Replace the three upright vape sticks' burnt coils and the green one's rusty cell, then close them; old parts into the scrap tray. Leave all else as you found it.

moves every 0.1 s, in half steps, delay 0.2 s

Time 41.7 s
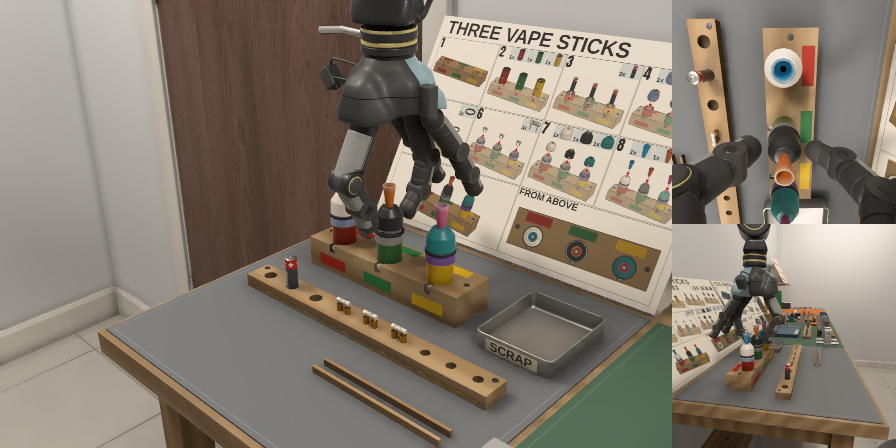C524 R512582449499600500587500549042t500466676i530616664m500531678r470617664e471429381

R501500498500584500500t500505500m500495500
R498500499498566499500t500508500m500495500
R500500500498544499500t500505500m500495500
R500500500501524498500t500505500m500495500
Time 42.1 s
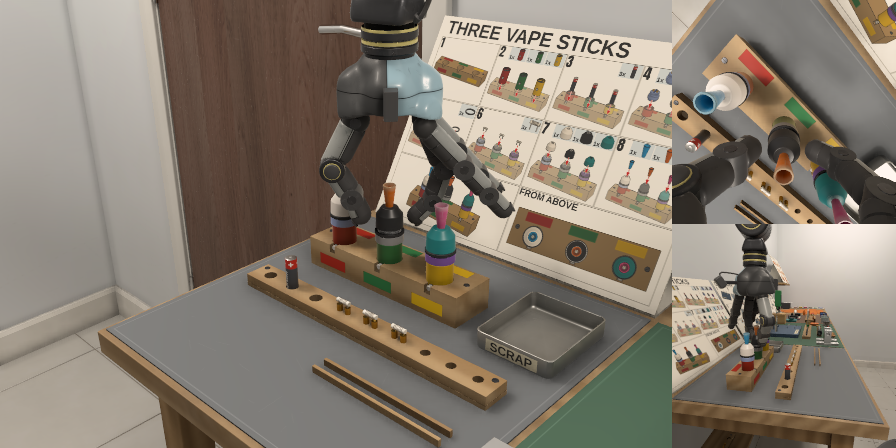C524 R512582449499600500598501483037t500469676i530622659m500528678r470624658e464429386

R501500498501504498500t500501500m500498500
R501500498500484500500t500503499i500501499m500494498r500499501
R500500500500458500500t500506498i500497502m500489496r500495504
R500500500500434500500t500508497i500493506m500487495r500491508
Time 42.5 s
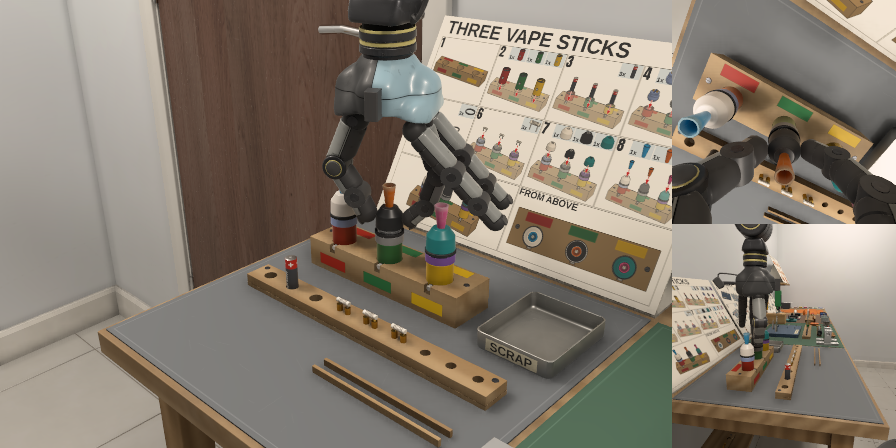C524 R512582449500600500595500469029t500473676i530622659m500525679r470624657e463429386

R500498500500416500500i500492506m500488496
R500498500500404500500t500508498i500494504m500487496r500492506
R501498498500400500500i500495503r500492506
R501498498500400500500i500493504r500492505
